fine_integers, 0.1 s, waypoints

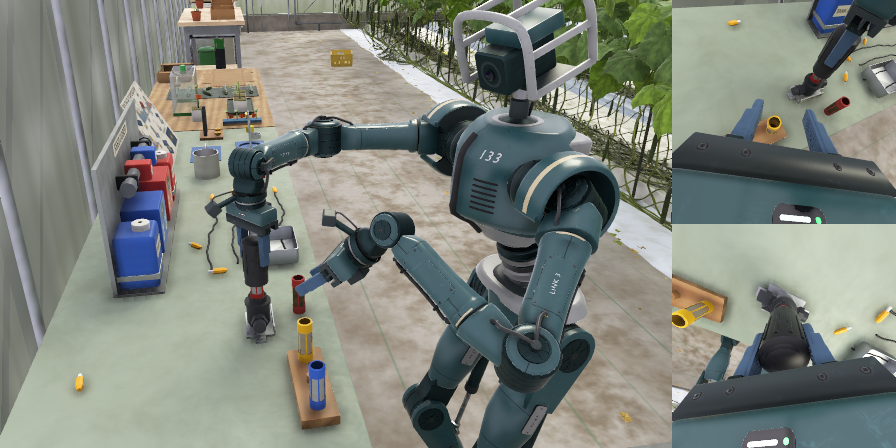R 565 -112 176, -1 -1 -100, 52 -85 0, 51. L 491 70 202, 58 -49 -65, -64 -77 1, 56. Base. Camera 754 1057 792, -28 -86 -42, -95 30 0
56483,-11198,17608,30188,8481,-238,5141,49138,6974,20190,24589,-8874,11317,5612,0,0,0

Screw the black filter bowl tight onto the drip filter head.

56518,-11159,16126,30179,8334,-25,4209,49134,6987,20188,24588,-8873,11318,5612,-34,2,-4
